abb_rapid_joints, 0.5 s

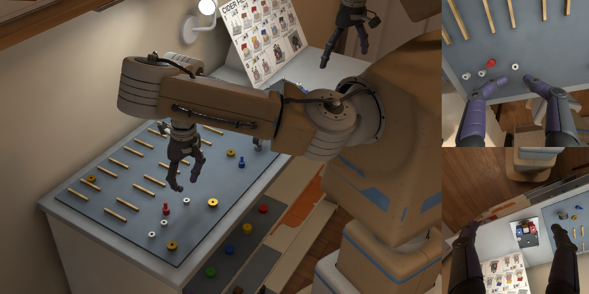R joints 132 10 -116 95 -69 38 84, 387 -133 267, 0 0 -100, 0 100 0, 126, tips 0 -74 146, 0 74 147. L joints 111 54 -126 111 -67 4 -111, 350 377 83, 0 0 -100, 26 -97 0, 26, tips 0 22 146, 0 -21 147. Torso joints 503. Base. Camera -427 755 871, 67 -41 -62, -52 -85 0
T_ROB_R: MoveAbsJ [132.2,9.9,-115.6,95.5,-68.7,38.4,83.7], vmax, fine, tool0;
T_ROB_R: g_MoveTo 126.1;
T_ROB_R: Set_thumb [0.0,-74.4,146.1];
T_ROB_R: Set_index [0.0,73.7,146.7];
T_ROB_L: MoveAbsJ [111.2,54.2,-126.2,111.4,-67.3,3.5,-110.7], vmax, fine, tool0;
T_ROB_L: g_MoveTo 26.5;
T_ROB_L: Set_thumb [0.0,21.7,146.0];
T_ROB_L: Set_index [0.0,-21.4,146.8];
Set_torso [502.5];
Set_base [0.0,0.0,0.0];

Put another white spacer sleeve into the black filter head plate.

T_ROB_R: MoveAbsJ [132.5,9.9,-115.5,95.4,-68.9,38.7,83.6], vmax, fine, tool0;
T_ROB_L: MoveAbsJ [100.3,52.5,-124.9,105.2,-61.6,-1.9,-114.5], vmax, fine, tool0;
T_ROB_L: g_MoveTo 26.2;
T_ROB_L: Set_thumb [0.0,21.5,146.0];
T_ROB_L: Set_index [0.0,-21.6,146.8];
Set_torso [500.6];
